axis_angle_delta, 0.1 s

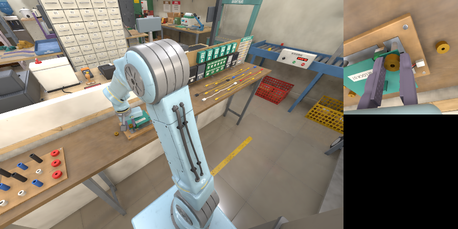R 484 54 69, 0 -1 -100, 16 99 -1, 20. Base. Camera 7 135 541, 60 -44 -67, -59 -81 0

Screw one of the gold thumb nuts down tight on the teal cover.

position: 0.3 -0.1 0.0; rotation: 0.02 -0.02 -1.00 18.5; gripper: 0.0
base: 0.0 0.0 0.0
